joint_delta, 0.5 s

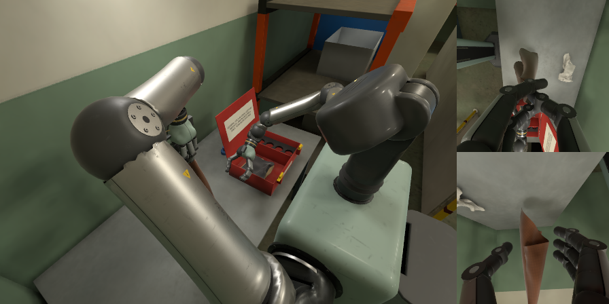R joints 91 70 -122 102 -28 41 -50, 467 -234 246, -1 82 -57, -100 -1 0, 69, tips 0 -44 145, 23 43 146, 0 42 147, -23 43 146. L joints 139 7 -117 90 -71 48 -10, 506 11 530, 0 1 -100, 100 -1 0, 0, tips 0 0 141, 23 13 139, 0 -13 149, -23 13 140. Torso joints 888. Base. Camera 102 329 1016, 43 -59 -69, -82 -58 -1

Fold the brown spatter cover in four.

R500500500500500500500501t500500500i500500500m500501500r500500500 L500500500500500500500500t500484489i500500500m500523490r500500500 B500500500
